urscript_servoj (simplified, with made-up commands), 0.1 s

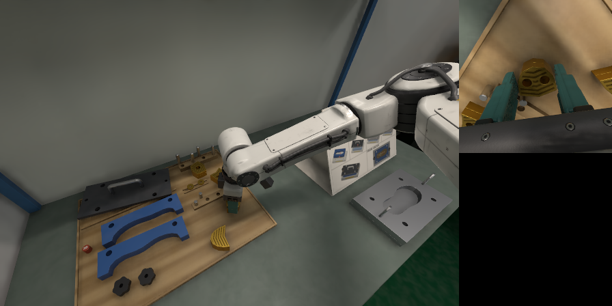R joints 56 91 -117 122 76 -67 21, 769 -51 40, 0 0 -100, -72 69 0, 49. Torso joints 462. Base. Head -35 42. Camera 511 147 540, 61 -42 -67, -57 -82 0
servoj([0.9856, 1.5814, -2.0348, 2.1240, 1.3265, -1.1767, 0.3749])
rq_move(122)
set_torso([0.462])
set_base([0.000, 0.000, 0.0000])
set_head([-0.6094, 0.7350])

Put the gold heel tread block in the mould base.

servoj([0.9996, 1.6065, -2.0062, 2.1519, 1.3464, -1.1942, 0.3966])
rq_move(149)
set_base([0.000, 0.000, -0.0001])
set_head([-0.6071, 0.7353])
